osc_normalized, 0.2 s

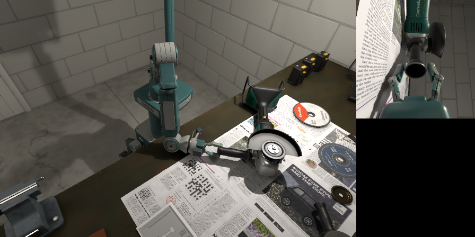R 559 -171 50, 86 52 0, -5 8 99, 49. Base. Camera 803 -683 816, -47 50 -73, 72 69 1

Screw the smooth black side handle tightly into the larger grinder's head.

[-0.001, 0.000, 0.003, 0.385, 0.230, 0.000, 0.06, 0.000, 0.000, 0.000]
